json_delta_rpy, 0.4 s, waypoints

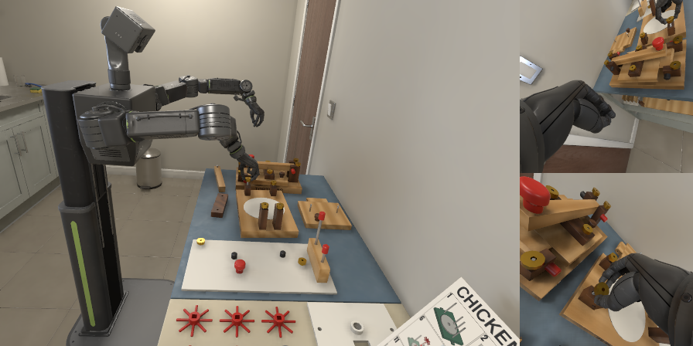R 506 80 955, 1 -2 -100, 100 7 0, 18, tips 12 21 105, 20 52 105, 5 52 104, -9 36 47, -18 35 42. L 541 501 1070, 0 -1 -100, -76 65 0, 0, tips 7 -37 102, 17 -39 104, 2 -44 106, -11 -42 102, -23 -44 92. Base. Camera 442 -1014 1469, 9 91 -41, 99 -6 10

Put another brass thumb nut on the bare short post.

{"right": {"position": {"x": -0.6, "y": -0.2, "z": -4.5}, "rotation": {"roll": -0.5, "pitch": -0.2, "yaw": 0.0}, "grip": 0.04, "thumb": {"thumb_x": 1.0, "thumb_y": 14.4, "thumb_z": -3.7}, "index": {"index_x": -1.2, "index_y": -5.8, "index_z": -1.5}, "middle": {"middle_x": -0.3, "middle_y": -7.3, "middle_z": -3.4}, "ring": {"ring_x": 0.3, "ring_y": -0.2, "ring_z": -0.1}, "little": {"little_x": 0.4, "little_y": -0.4, "little_z": 0.2}}, "left": {"position": {"x": 0.2, "y": -0.1, "z": 0.0}, "thumb": {"thumb_x": 0.0, "thumb_y": 1.7, "thumb_z": 0.1}, "index": {"index_x": 0.2, "index_y": -1.2, "index_z": 0.9}, "middle": {"middle_x": 0.5, "middle_y": 2.6, "middle_z": -1.5}, "ring": {"ring_x": 0.3, "ring_y": -0.3, "ring_z": 0.1}, "little": {"little_x": 0.1, "little_y": 0.0, "little_z": 0.0}}, "base": {"forward": 0.0, "left": -0.1, "turn_left": 0.0}}
